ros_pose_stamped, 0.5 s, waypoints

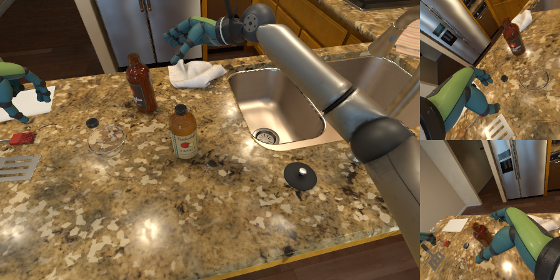R 673 78 225, -18 84 -50, 98 22 2, 96, tips 15 -12 123, 21 106 124, 4 106 125, -13 107 122, -28 104 102. L 523 388 170, 1 0 -100, -98 18 -1, 54, tips 15 -12 124, 24 -82 126, 6 -82 125, -10 -40 66, -22 -39 60. Head -2 50. Camera 126 -2 517, 64 -2 -77, -3 -100 0
right_pose: {position: {x: 0.6732, y: 0.0783, z: 0.2255}, orientation: {x: -0.540, y: -0.679, z: -0.317, w: 0.384}}
right_gripper: {position: 0.0960}
right_thumb: {thumb_x: 0.0150, thumb_y: -0.0121, thumb_z: 0.1231}
right_index: {index_x: 0.0211, index_y: 0.1057, index_z: 0.1242}
right_middle: {middle_x: 0.0040, middle_y: 0.1063, middle_z: 0.1253}
right_ring: {ring_x: -0.0125, ring_y: 0.1067, ring_z: 0.1216}
right_little: {little_x: -0.0281, little_y: 0.1044, little_z: 0.1022}
left_pose: {position: {x: 0.5229, y: 0.3877, z: 0.1695}, orientation: {x: -0.642, y: 0.767, z: -0.004, w: 0.001}}
left_gripper: {position: 0.0544}
left_thumb: {thumb_x: 0.0151, thumb_y: -0.0124, thumb_z: 0.1245}
left_index: {index_x: 0.0235, index_y: -0.0815, index_z: 0.1256}
left_middle: {middle_x: 0.0060, middle_y: -0.0821, middle_z: 0.1253}
left_ring: {ring_x: -0.0099, ring_y: -0.0400, ring_z: 0.0661}
left_little: {little_x: -0.0217, little_y: -0.0391, little_z: 0.0596}
head: {pan: -0.031, tilt: 0.880}

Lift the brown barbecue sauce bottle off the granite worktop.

right_pose: {position: {x: 0.7179, y: 0.1171, z: 0.1519}, orientation: {x: -0.491, y: -0.581, z: -0.414, w: 0.499}}
left_pose: {position: {x: 0.6221, y: 0.3525, z: 0.1250}, orientation: {x: -0.645, y: 0.764, z: -0.006, w: 0.004}}
left_gripper: {position: 0.0546}
left_thumb: {thumb_x: 0.0153, thumb_y: -0.0121, thumb_z: 0.1245}
left_index: {index_x: 0.0237, index_y: -0.0814, index_z: 0.1256}
left_middle: {middle_x: 0.0060, middle_y: -0.0823, middle_z: 0.1253}
left_ring: {ring_x: -0.0100, ring_y: -0.0398, ring_z: 0.0664}
left_little: {little_x: -0.0212, little_y: -0.0384, little_z: 0.0596}
